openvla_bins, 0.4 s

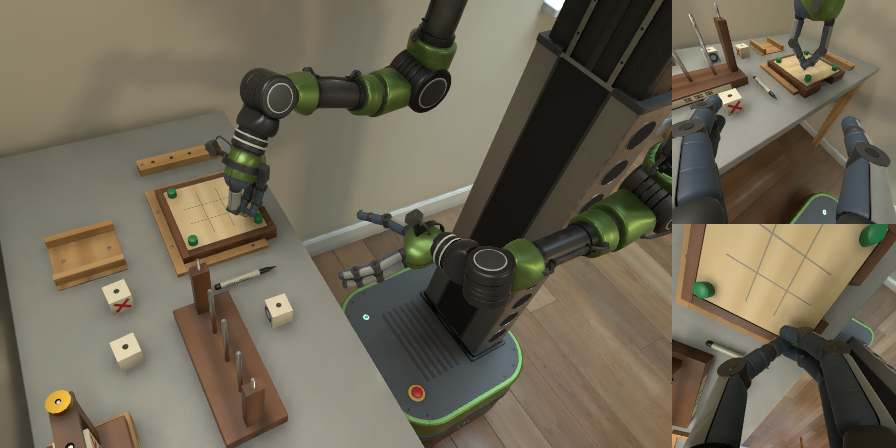R -172 -28 985, -12 65 75, 45 -64 62, 0, tips 0 -3 144, 12 4 146, -12 4 147. L 38 38 915, -94 3 33, 21 -73 66, 126, tips 0 75 145, 12 -74 147, -12 -74 147. Base. Camera 1619, 11 -65 -75

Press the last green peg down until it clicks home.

133 139 147 128 128 128 0 128 125 130 128 131 129 128 131 130 128 128 128 128 128 128 255 128 128 128 128 128 128 128 128 128 128 128 128
